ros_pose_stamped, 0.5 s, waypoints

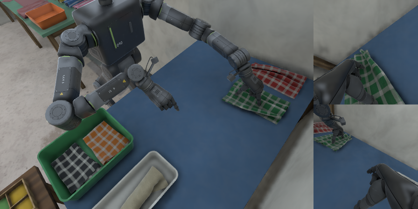R 429 -98 104, 0 26 -97, 100 0 0, 69, tips 15 -11 123, 15 104 124, 6 44 74, -10 40 66, -22 39 60. L 691 206 26, 0 0 -100, -100 -3 0, 69, tips 15 10 124, 15 -104 124, 6 -44 74, -10 -40 66, -22 -39 60. Base. Camera 778 -454 740, -48 39 -79, 74 66 -12
right_pose: {position: {x: 0.4292, y: -0.0976, z: 0.1036}, orientation: {x: -0.701, y: -0.701, z: -0.091, w: 0.092}}
right_gripper: {position: 0.0692}
right_thumb: {thumb_x: 0.0147, thumb_y: -0.0106, thumb_z: 0.1235}
right_index: {index_x: 0.0149, index_y: 0.1036, index_z: 0.1244}
right_middle: {middle_x: 0.0065, middle_y: 0.0436, middle_z: 0.0742}
right_ring: {ring_x: -0.0100, ring_y: 0.0404, ring_z: 0.0662}
right_little: {little_x: -0.0215, little_y: 0.0391, little_z: 0.0599}
left_pose: {position: {x: 0.6910, y: 0.2063, z: 0.0258}, orientation: {x: 0.718, y: -0.696, z: -0.001, w: 0.001}}
left_gripper: {position: 0.0691}
left_thumb: {thumb_x: 0.0152, thumb_y: 0.0104, thumb_z: 0.1236}
left_index: {index_x: 0.0151, index_y: -0.1039, index_z: 0.1243}
left_middle: {middle_x: 0.0063, middle_y: -0.0436, middle_z: 0.0741}
left_ring: {ring_x: -0.0099, ring_y: -0.0400, ring_z: 0.0656}
left_little: {little_x: -0.0216, little_y: -0.0390, little_z: 0.0598}
base: {forward: 0.0000, left: 0.0000, turn_left: 0.000}

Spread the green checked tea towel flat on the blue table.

right_pose: {position: {x: 0.4291, y: -0.0976, z: 0.1037}, orientation: {x: -0.701, y: -0.702, z: -0.091, w: 0.092}}
right_thumb: {thumb_x: 0.0148, thumb_y: -0.0108, thumb_z: 0.1238}
right_index: {index_x: 0.0149, index_y: 0.1037, index_z: 0.1246}
right_middle: {middle_x: 0.0057, middle_y: 0.0438, middle_z: 0.0739}
right_ring: {ring_x: -0.0100, ring_y: 0.0405, ring_z: 0.0657}
right_little: {little_x: -0.0207, little_y: 0.0395, little_z: 0.0597}
left_pose: {position: {x: 0.6905, y: 0.2063, z: 0.0115}, orientation: {x: 0.718, y: -0.696, z: 0.000, w: 0.000}}
left_gripper: {position: 0.0689}
left_thumb: {thumb_x: 0.0153, thumb_y: 0.0106, thumb_z: 0.1242}
left_index: {index_x: 0.0151, index_y: -0.1034, index_z: 0.1245}
left_middle: {middle_x: 0.0063, middle_y: -0.0440, middle_z: 0.0734}
left_ring: {ring_x: -0.0099, ring_y: -0.0399, ring_z: 0.0657}
left_little: {little_x: -0.0213, little_y: -0.0390, little_z: 0.0599}
base: {forward: 0.0000, left: -0.0001, turn_left: 0.000}
